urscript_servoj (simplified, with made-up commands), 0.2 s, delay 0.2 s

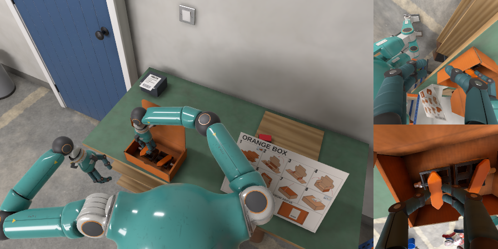R joints 122 6 -97 59 -72 73 22, 471 169 70, 0 -1 -100, -60 -80 1, 21, tips 0 -18 145, 12 19 146, -12 20 146. L joints -1 74 30 131 -73 86 35, 304 307 130, 1 -50 -87, 100 0 2, 36, tips 0 27 146, 12 -26 146, -12 -26 146. Torso joints 415. Base. Camera -242 -19 1161, 62 0 -79, 1 -100 1
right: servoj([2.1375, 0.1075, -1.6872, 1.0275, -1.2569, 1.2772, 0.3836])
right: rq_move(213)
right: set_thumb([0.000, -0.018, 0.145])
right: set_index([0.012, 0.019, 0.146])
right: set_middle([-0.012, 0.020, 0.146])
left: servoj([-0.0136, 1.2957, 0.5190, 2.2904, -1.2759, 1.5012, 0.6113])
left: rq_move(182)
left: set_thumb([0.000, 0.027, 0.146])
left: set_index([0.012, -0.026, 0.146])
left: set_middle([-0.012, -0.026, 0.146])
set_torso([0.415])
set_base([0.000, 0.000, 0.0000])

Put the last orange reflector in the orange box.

right: servoj([2.0926, 0.0705, -1.7097, 0.9822, -1.2804, 1.2462, 0.3706])
right: rq_move(243)
right: set_thumb([0.000, -0.005, 0.140])
right: set_index([0.012, 0.005, 0.142])
right: set_middle([-0.012, 0.011, 0.143])
left: servoj([-0.0134, 1.2957, 0.5185, 2.2893, -1.2756, 1.5013, 0.6102])
left: rq_move(183)
left: set_thumb([0.000, 0.028, 0.146])
left: set_index([0.012, -0.025, 0.146])
left: set_middle([-0.012, -0.025, 0.147])
set_base([0.000, 0.000, 0.0001])
